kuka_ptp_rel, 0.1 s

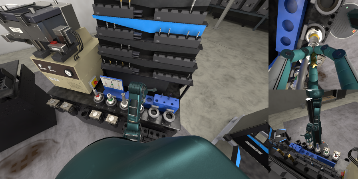R joints 42 20 123 -13 -102 -167, 371 -289 232, 3 -2 -100, -48 88 -3, 6, tips 0 -9 152, 10 6 152, -11 6 152. Torso joints 845. Base. Head -35 52. Camera 91 -43 835, 50 -35 -79, -57 -82 0

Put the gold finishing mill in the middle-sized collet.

PTP_REL {A1 0.00, A2 -0.22, A3 -0.16, A4 0.02, A5 0.38, A6 0.09}
GRIP(0.0)
SET_thumb({thumb_x 0.0, thumb_y -4.0, thumb_z 2.5})
SET_index({index_x 5.5, index_y 3.0, index_z 3.5})
SET_middle({middle_x -5.4, middle_y 3.4, middle_z 3.7})
